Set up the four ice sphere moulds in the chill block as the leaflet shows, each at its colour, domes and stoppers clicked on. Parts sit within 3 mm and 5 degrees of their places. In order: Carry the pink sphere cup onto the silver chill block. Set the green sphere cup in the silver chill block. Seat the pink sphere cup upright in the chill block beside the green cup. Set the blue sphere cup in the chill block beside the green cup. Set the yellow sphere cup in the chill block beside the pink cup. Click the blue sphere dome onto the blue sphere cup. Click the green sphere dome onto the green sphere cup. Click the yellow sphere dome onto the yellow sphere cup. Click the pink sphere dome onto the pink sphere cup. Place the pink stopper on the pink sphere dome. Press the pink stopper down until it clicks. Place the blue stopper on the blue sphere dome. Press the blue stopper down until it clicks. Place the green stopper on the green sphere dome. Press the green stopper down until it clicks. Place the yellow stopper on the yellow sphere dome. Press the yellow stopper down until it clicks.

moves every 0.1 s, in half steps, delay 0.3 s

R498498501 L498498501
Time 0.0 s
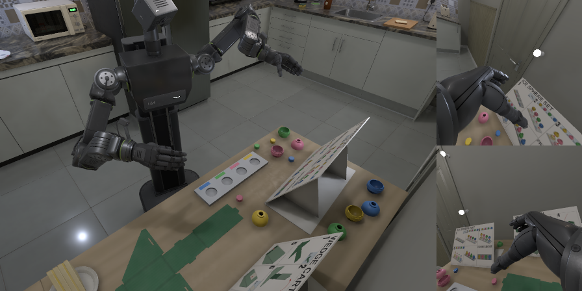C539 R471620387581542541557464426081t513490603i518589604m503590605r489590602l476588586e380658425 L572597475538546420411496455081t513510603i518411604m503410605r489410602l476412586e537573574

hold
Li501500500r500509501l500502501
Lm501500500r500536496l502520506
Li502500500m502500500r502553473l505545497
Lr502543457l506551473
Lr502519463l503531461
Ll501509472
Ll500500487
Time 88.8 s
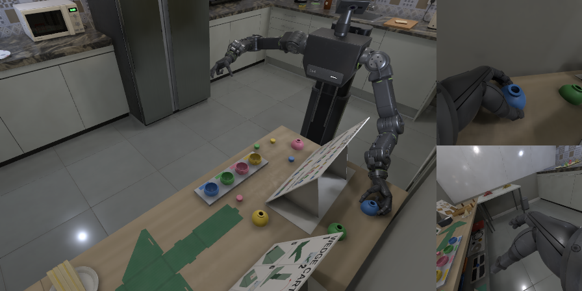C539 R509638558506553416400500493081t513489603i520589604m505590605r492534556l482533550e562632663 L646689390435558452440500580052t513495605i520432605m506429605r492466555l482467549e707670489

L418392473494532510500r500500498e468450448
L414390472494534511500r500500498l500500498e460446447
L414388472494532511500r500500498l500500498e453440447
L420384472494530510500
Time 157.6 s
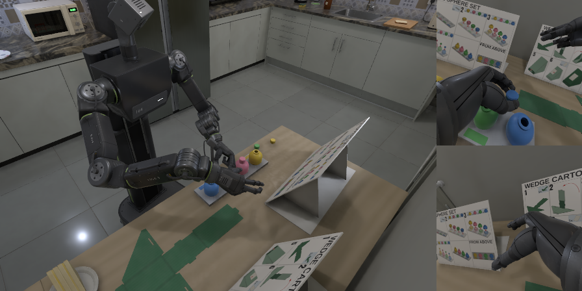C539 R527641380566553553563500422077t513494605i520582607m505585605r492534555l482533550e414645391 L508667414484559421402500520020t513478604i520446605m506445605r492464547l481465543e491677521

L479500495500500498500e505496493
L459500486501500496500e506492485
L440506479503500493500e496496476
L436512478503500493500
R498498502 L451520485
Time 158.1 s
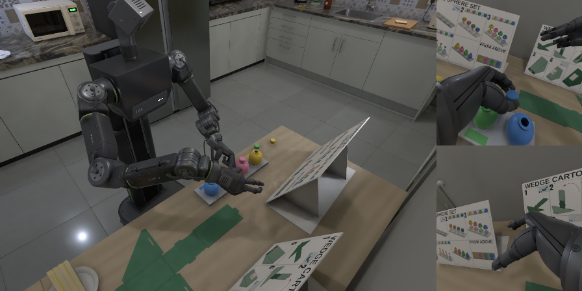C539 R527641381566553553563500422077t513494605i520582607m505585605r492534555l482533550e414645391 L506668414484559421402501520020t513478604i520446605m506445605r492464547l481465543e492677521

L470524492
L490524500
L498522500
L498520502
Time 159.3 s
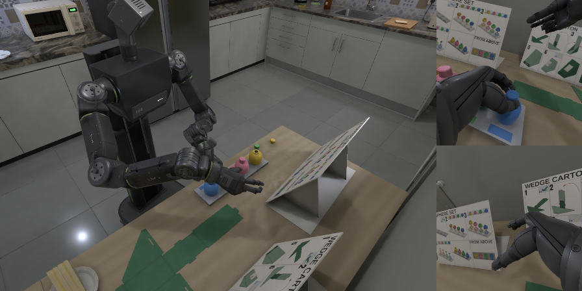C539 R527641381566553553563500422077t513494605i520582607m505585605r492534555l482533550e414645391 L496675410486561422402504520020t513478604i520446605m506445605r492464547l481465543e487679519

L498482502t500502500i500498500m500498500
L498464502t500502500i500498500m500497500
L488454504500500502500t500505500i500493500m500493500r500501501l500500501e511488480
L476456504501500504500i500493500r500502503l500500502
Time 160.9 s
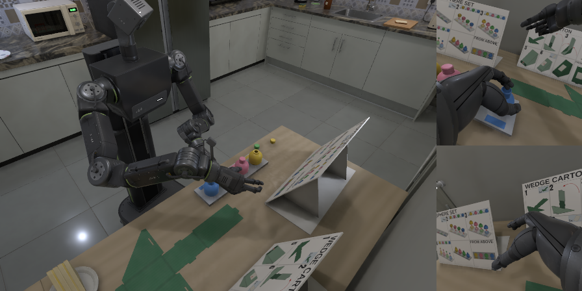C539 R526640381566553553563500422077t513494605i520582607m505585605r492534555l482533550e414645391 L490671411485560421402502520037t513485604i520436606m510434604r492466555l482467550e485680517

Lm493503502
Lm492503502
L502512498m492504502
L502492502m491504502e509492491
L505476509t500504500i500496500m491500502
L514468526505498505500m492499502
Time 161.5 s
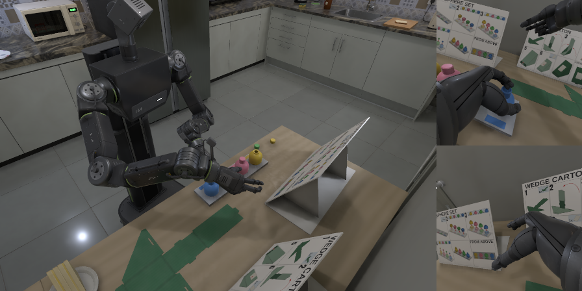C539 R526640381566553553563500422077t513494605i520582607m505585605r492534555l482533550e414645391 L490671411486559421402503520037t513485604i520436606m510435604r492466555l482467550e485680517

L528468552503496504500m494497501
L545476582500492502500m499497500e527498559
L561492606500488502500m504498499e528502589
L571508619502484500500m506499499e527500609
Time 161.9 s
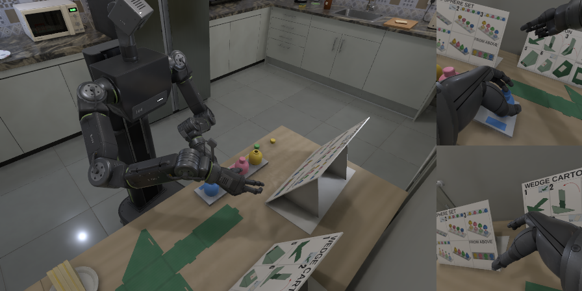C539 R527641380566553553563500422077t513494605i520582607m505585605r492534555l482533550e414645391 L491668412485561422402501519042t512488604i520433606m500435606r492466555l482467550e487679518

L575518622502484500500m504499499e521498620
L575524622502484500500e516492627
L575526622502484500500m501500500e510484630
L575528622502482500500e506476631
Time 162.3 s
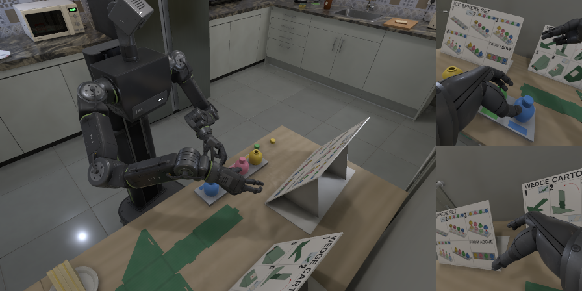C539 R527640381566553553563500422077t513494605i520582607m505585605r492534555l482533550e414645391 L502667429490561422401500513044t512489604i520432606m504433606r492466555l482467550e492679534

L576532622502482500500e502468631
L575534620502482500500e498460630
L575534620502484500500e495450626
L573534618502484500500e490442621
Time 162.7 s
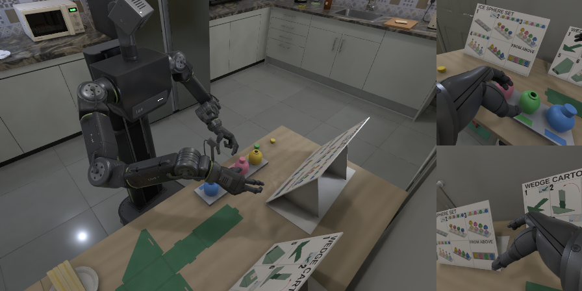C539 R527640381566553553563500422077t513494605i520582607m505585605r492534555l482533550e414645391 L516672451498562421400499502044t512489604i520432606m505433605r492466555l482467550e493676555

L573534618502484498500e489436613
L571534617502484498500e485432601
L565530605502484498500e487436585
L554524589500486500500e488446565
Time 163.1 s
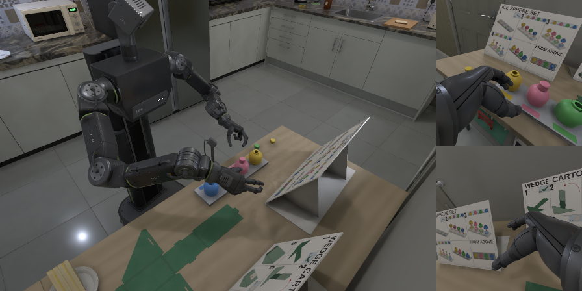C539 R527640381566553553563500422077t513494605i520582607m505585605r492534555l482533550e414645391 L529678470505562422400499493044t512489604i520432606m505433605r492466555l482467550e492667576

L538516563
L522508537
hold
L501500504
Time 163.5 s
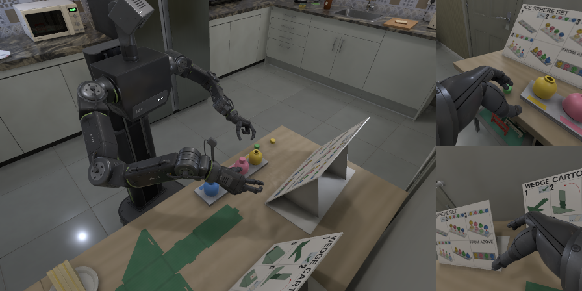C539 R527640381566553553563500422077t513494605i520582607m505585605r492534555l482533550e414645391 L538682484510562423401500487044t512489604i520432606m505433605r492466555l482467550e490657589

hold
hold
hold
hold
L496498499
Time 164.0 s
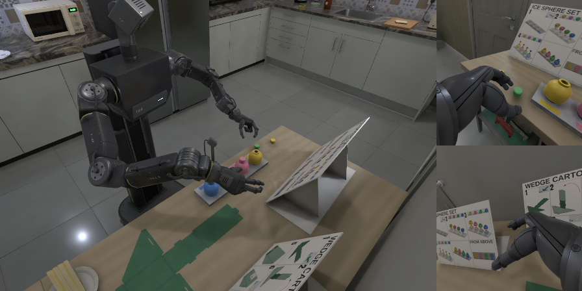C539 R527640381566553553563500422077t513494605i520582607m505585605r492534555l482533550e414645391 L541683487511563423401499485044t512489604i520432606m505433605r492466555l482467550e490656590

hold
hold
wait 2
L515506492
L532512483502500498500
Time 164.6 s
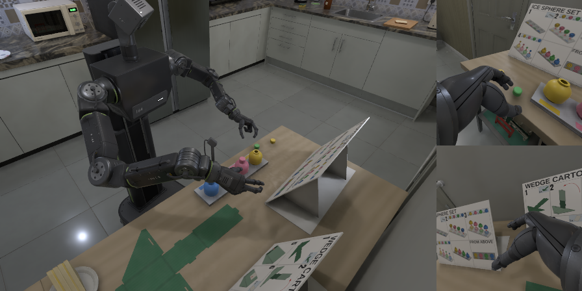C539 R527640381566553553563500422077t513494605i520582607m505585605r492534555l482533550e414645391 L540683487511563423401499485044t512489604i520432606m505433605r492466555l482467550e490656590

L548524470
L551532464
L539536464
L522536470t500497500i499503500m500503500
L507526483t500491500i499509500m500509500
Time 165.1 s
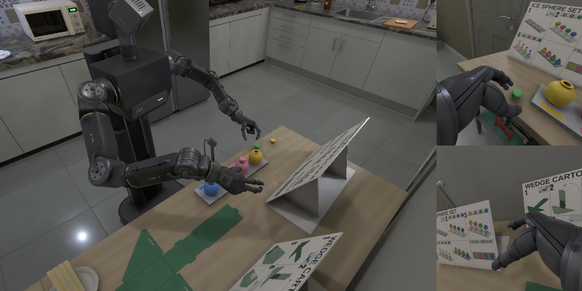C539 R527641381566553553563500422077t513494605i520582607m505585605r492534555l482533550e414645391 L546686484512563423401500485044t512489604i520432606m505433605r492466555l482467550e492660584

Lt500488500i500512500m500512500
L498504498t500489500i500513500m500512500
Lt500490500i500506500m500506500
L498500500t500501500i500504500m500501500
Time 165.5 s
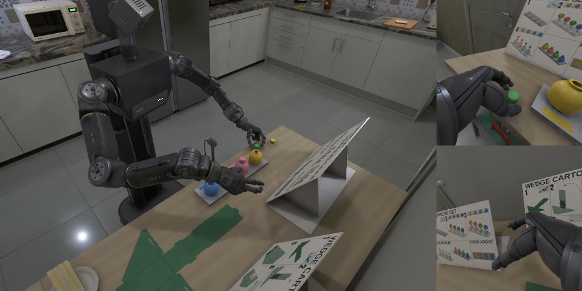C539 R527641381566553553563500422077t513494605i520582607m505585605r492534555l482533550e414645391 L550691479512563423401500485033t512484604i520438606m505438605r492466555l482467550e492664579

L498496500t500495498i500502499m500503498
L498480498t501491497i499505498m499505497r500500498l500500498
L495458495t501487496i499505498m499506497l501500498e520482501
L485432480500506500500r500500498
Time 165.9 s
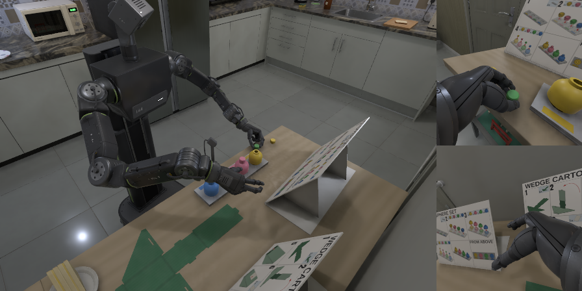C539 R527640381566553553563500422077t513494605i520582607m505585605r492534555l482533550e414645391 L550692479512563423401500485022t513480605i520446606m506444606r492466555l482467550e492664579

L472416462500512500500t501487497i499506498r500500498l501500498
L456412438500518500500t501488497m500506498r500500498
L443418420500522500500r500500498l500500498
L433430405500524500500
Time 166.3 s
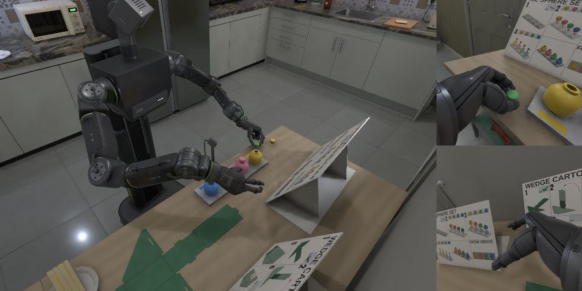C539 R527640381566553553563500422077t513494605i520582607m505585605r492534555l482533550e414645391 L548683476510563423401500487020t513478604i520446605m505445605r492466552l483467547e496661579

L428442398500524500500r500500498l500500498e533524414
L425454392500524500500e529526402
L424464390500524500500
L424474390500524500500t500488497r500499498l500499499
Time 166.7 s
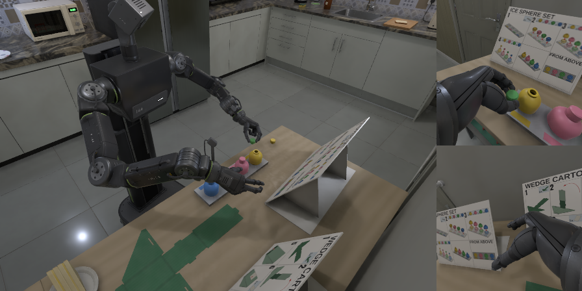C539 R527641381566553553563500422077t513494605i520582607m505585605r492534555l482533550e414645391 L539672464502563423400500498020t513478604i520446605m505445605r492466551l482467545e501664568

L425484394500524500500
L435498409498520500500
L449508429498516500500e496514436
L467510459r499499499l500499499
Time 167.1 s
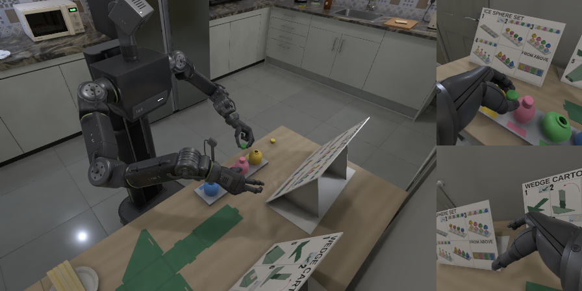C539 R527641381566553553563500422077t513494605i520582607m505585605r492534555l482533550e414645391 L525666444490564423401500513020t512478604i520446605m505445605r492465548l482466544e504668551

L483504480
L493500495500502500500
L498500500
hold
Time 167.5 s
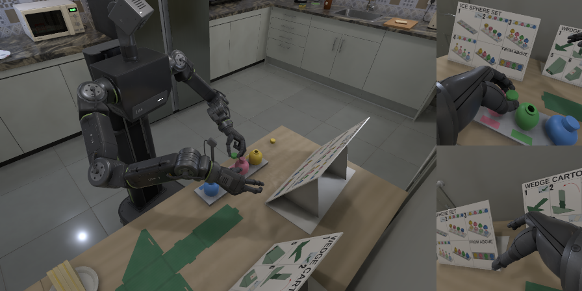C539 R527641381566553553563500422077t513494605i520582607m505585605r492534555l482533550e414645391 L519667435485563424402500519020t512478604i520446605m505445605r492465547l482465543e503670543

hold
hold
hold
L501498504
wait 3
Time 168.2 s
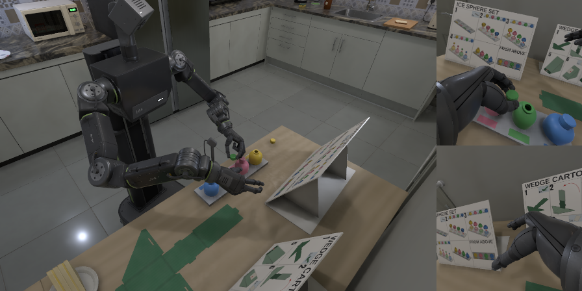C539 R527641381566553553563500422077t513494605i520582607m505585605r492534555l482533550e414645391 L518668435485563424402500520020t512478604i520446605m505445605r491464547l482465543e503670543

hold
L487500482
L476502463502500498500
L467506444
L465512441
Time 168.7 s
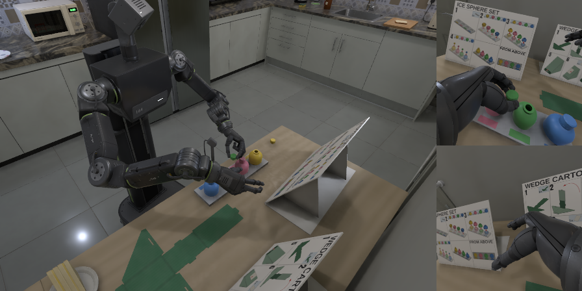C539 R527641381566553553563500422077t513494605i520582607m505585605r492534555l482533550e414645391 L519668435485563424402500520020t512478604i520446605m505445605r491464547l482465543e503670543

L473520456
L482524476
L493524493
L498522500
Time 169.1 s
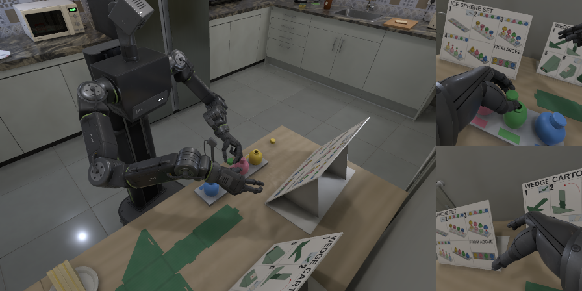C539 R527641380566553553563500422077t513494605i520582607m505585605r492534555l482533550e414645391 L513670425485564425402501520020t512478604i520446605m505445605r491464547l482465543e500673533

L498518502e499502504
L498516500e501500504
L498512502
hold
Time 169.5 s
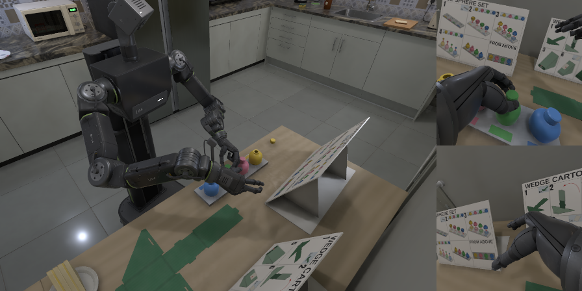C539 R527640381566553553563500422077t513494605i520582607m505585605r492534555l482533550e414645391 L513673424485564425402501520020t512478604i520446605m505445605r491464547l482465543e498674533

hold
hold
Lt500491498i500504499m500504499
L498500500t500497500i500502500m500501500
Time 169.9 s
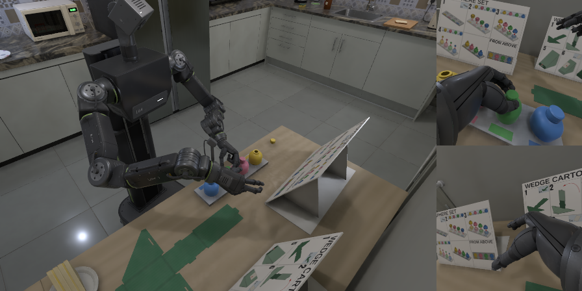C539 R527641381566553553563500422077t513494605i520582607m505585605r492534555l482533550e414645391 L513675424485564424402501520020t513478604i520446605m505445605r491464547l482465543e499674534

Lt500501500i500499500m500499500
L498496500t500501500m500499500
L498482500t500502500i500498500m500498500
L498464502t500502500i500498500m500498500
L488454504t500505500i500493500m500494500r500501501l500501501
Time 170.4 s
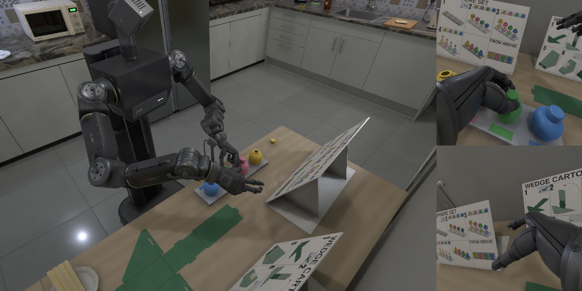C539 R527641381566553553563500422077t513494605i520582607m505585605r492534555l482533550e414645391 L513675424485564425402501520024t513480604i520445605m505443605r491464547l482465543e499674533

L479456505i500493500m500494500r500502503
L466476505r500501505l500502504
L462496506500500502500i500497500m500498500
L470514503r500500502
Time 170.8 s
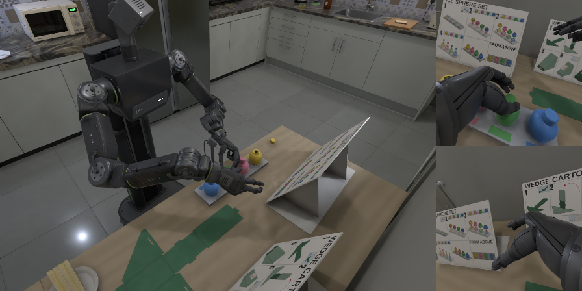C539 R527641381566553553563500422077t513494605i520582607m505585605r492534555l482533550e414645391 L511669424485564425402501520033t513484604i520439605m505438605r491465548l481466543e500673532

L480522503r500500502l501501502
L492524501l501501502
L498524500r500500502l501500501
L498528500r500500502l500500501e497502505
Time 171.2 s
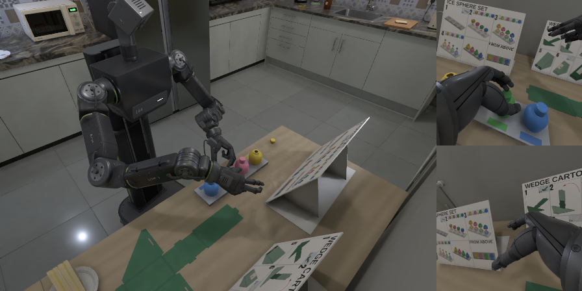C539 R527640381566553553563500422077t513494605i520582607m505585605r492534555l482533550e414645391 L506670425485564424402500520037t513485604i520436605m506436605r491466553l482468548e497675531

L500532498m498500501l500500501e497502505
Ll500500501
Lm495501502
Ll500499501
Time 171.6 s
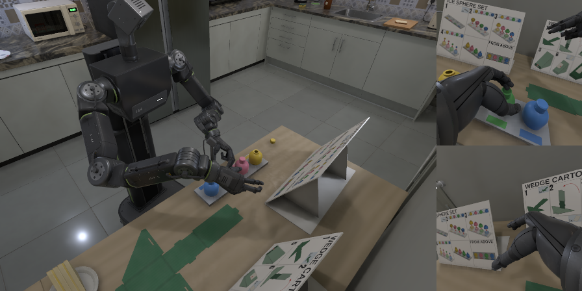C539 R526640381566553553563500422077t513494605i520582607m505585605r492534555l482533550e414645391 L506671425486563424402502520037t513485604i520436605m509435604r491466555l482468549e497675532

Lm494501503
Lm493501503
Lm493501504
L500514498m492501504
L500494500
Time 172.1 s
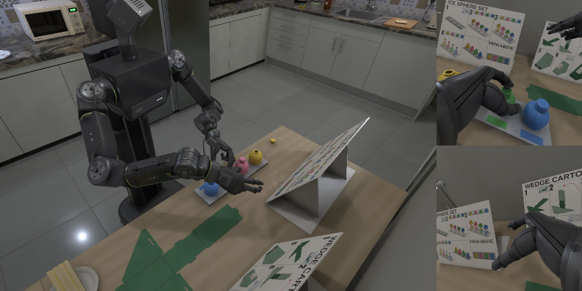C539 R526640381566553553563500422077t513494605i520582607m505585605r492534555l482533550e414645391 L506671425487563423402503520037t513485604i520436605m509436604r491466555l482467550e497675533

L505476507505498505500t500504500i500497500m491497503
L513462520505496505500m493496502
L527458546503492504500t500503500m495495501e524484523
L546464578500486502500m500497499e525482555
L564480599498482500500m503499498e519482586
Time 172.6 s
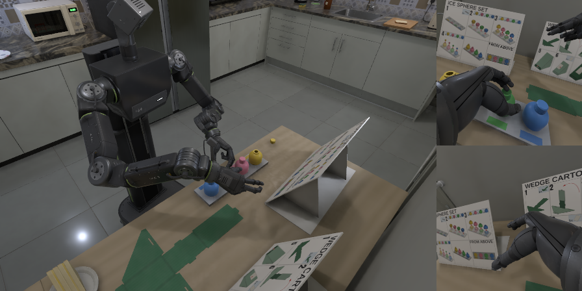C539 R527641380566553553563500422077t513494605i520582607m505585605r492534555l482533550e414645391 L507669426486564425402501519041t512488604i520434605m501434607r491466555l482467550e498674532

L576498612498478500500m504500498e510484604
L580512613498476500500m504501499e503482613
L582520615498476500500
L580526613498476500500
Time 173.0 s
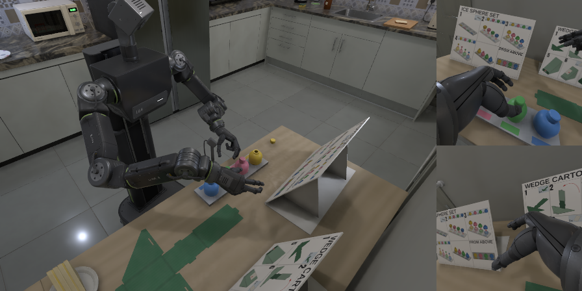C539 R527640381566553553563500422077t513494605i520582607m505585605r492534555l482533550e414645391 L517664439492564423401500510044t512489604i520433605m503432606r491466555l482467550e501672543

L580530613500476500500
L578532613500474500500e484464604
L580534611500474498500e483458598
L580536611500476498500
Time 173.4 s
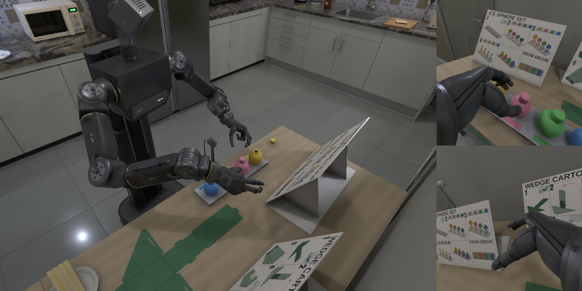C539 R527640381566553553563500422077t513494605i520582607m505585605r492534555l482533550e414645391 L531668458502563422400500497044t512489604i520433605m505433605r491466555l482467550e500668562

L578540609500476498500
L578542609500476498500
L575542606498476498500e477468558
L568540597498478500500e481472545
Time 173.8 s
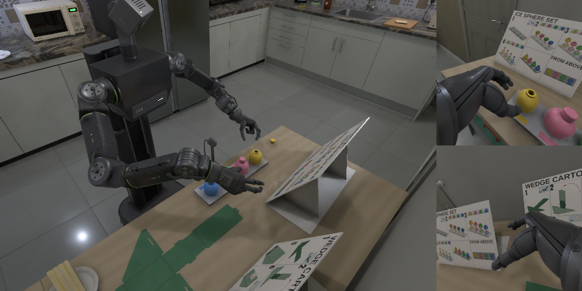C539 R527640381566553553563500422077t513494605i520582607m505585605r492534555l482533550e414645391 L545674476513562423401500483044t512489604i520433605m505433605r491466555l482467550e497661578

L557536580500480500500e485480533
L539528557
L521516531
L506506513500496500500
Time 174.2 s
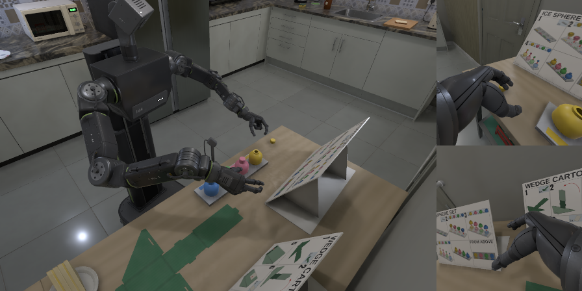C539 R527640381566553553563500422077t513494605i520582607m505585605r492534555l482533550e414645391 L556680490521562424404500473044t512489604i520433605m505433605r491466555l482467550e494655587

hold
hold
hold
hold
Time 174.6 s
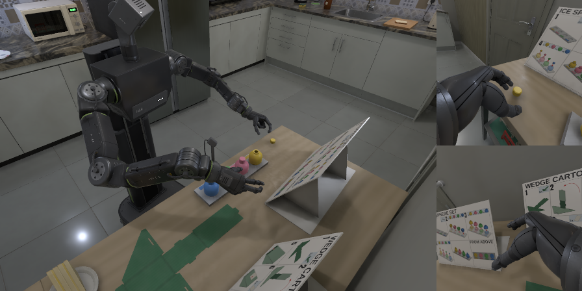C539 R527640381566553553563500422077t513494605i520582607m505585605r492534555l482533550e414645391 L560683496525562425405500468044t512489604i520433605m505433605r491466555l482467550e493655588

hold
L498498498
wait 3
L515504494
L533512489500500498500
L550524480
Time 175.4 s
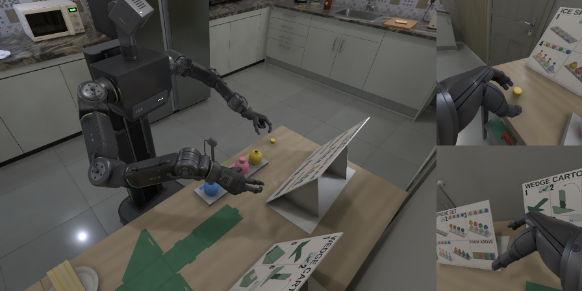C539 R527641381566553553563500422077t513494605i520582607m505585605r492534555l482533550e414645391 L560683495525562425405500468044t512489604i520433605m505433605r491466555l482467550e493655588

L555532473
L542536471
L526536474t500497500i500503500m500503500
L509526482t500491500i500509500m500508500
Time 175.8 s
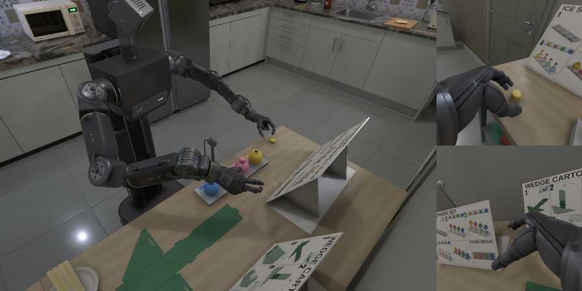C539 R527641381566553553563500422077t513494605i520582607m505585605r492534555l482533550e414645391 L567686493525561425405500468044t512489604i520433605m505433605r491466555l482467550e495659583

Lt500488500i500512500m500512500
Lt500489500i500512500m500512500
Lt500490500i500506500m500505500
L498500500t500501500i499502500
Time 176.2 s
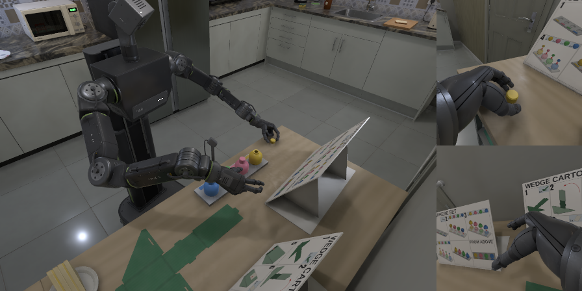C539 R527641381566553553563500422077t513494605i520582607m505585605r492534555l482533550e414645391 L570691489525561425405500468029t512482605i520441606m505440605r491466555l482467550e495663578

L498498500t501496499i499502499m500503499
L498482498t501491497i499505498m500505498r500500498l501500498
L495460495500502500500t501487496i499506498m500506497e517478507
L482434476500512500500r500500498
